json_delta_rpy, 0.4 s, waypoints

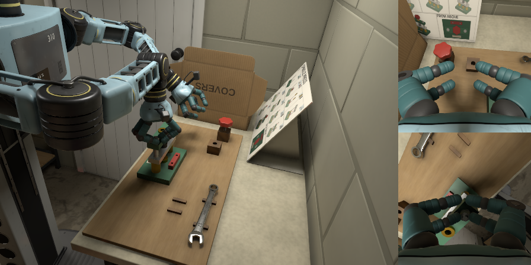R 419 -26 990, 9 -14 -99, -86 -50 0, 4, tips 19 -11 107, 19 9 106, -19 15 109, -19 -14 109. L 532 193 992, 76 -7 -64, -9 -100 0, 30, tips 19 23 109, 19 -23 109, -19 -24 109, -19 24 109. Base. Camera 563 -669 1443, -4 85 -52, 99 9 7

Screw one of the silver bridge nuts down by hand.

{"right": {"position": {"x": -22.5, "y": 0.6, "z": -0.7}, "rotation": {"roll": -0.8, "pitch": 0.0, "yaw": -65.3}, "grip": 0.03, "thumb": {"thumb_x": 0.0, "thumb_y": 0.1, "thumb_z": -0.1}, "index": {"index_x": 0.0, "index_y": -0.5, "index_z": -0.8}, "middle": {"middle_x": 0.0, "middle_y": -6.1, "middle_z": -3.6}, "ring": {"ring_x": 0.0, "ring_y": 6.4, "ring_z": -4.1}}, "left": {"position": {"x": 0.2, "y": 0.0, "z": -0.1}, "grip": 0.26, "thumb": {"thumb_x": 0.0, "thumb_y": -0.8, "thumb_z": -0.3}, "index": {"index_x": 0.0, "index_y": -0.1, "index_z": -0.1}, "middle": {"middle_x": 0.0, "middle_y": 0.2, "middle_z": 0.0}, "ring": {"ring_x": 0.0, "ring_y": -0.2, "ring_z": 0.0}}}
